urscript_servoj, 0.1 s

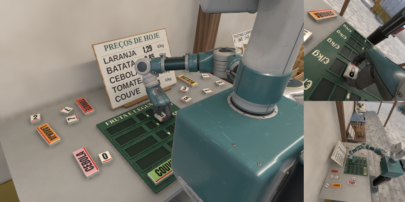R joints 79 34 -94 76 106 -107 -140, 493 -163 930, 1 0 -100, -100 -7 -1, 41, tips 15 18 124, 23 74 125, 6 74 125, -10 42 56, -22 42 51. Torso joints 749. Base. Camera -98 316 1536, 66 -48 -58, -57 -82 3
servoj([1.3867, 0.5887, -1.6398, 1.3251, 1.8570, -1.8657, -2.4386])
rq_move(145)
set_thumb([0.015, 0.018, 0.124])
set_index([0.023, 0.074, 0.125])
set_middle([0.006, 0.074, 0.125])
set_ring([-0.010, 0.042, 0.056])
set_little([-0.022, 0.042, 0.051])
set_torso([0.749])
set_base([0.000, 0.000, 0.0000])

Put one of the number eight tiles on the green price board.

servoj([1.3743, 0.5857, -1.6427, 1.3208, 1.8458, -1.8573, -2.4513])
rq_move(185)
set_thumb([0.015, 0.032, 0.122])
set_index([0.023, 0.067, 0.124])
set_middle([0.006, 0.068, 0.124])
set_ring([-0.011, 0.043, 0.056])
set_little([-0.021, 0.042, 0.051])
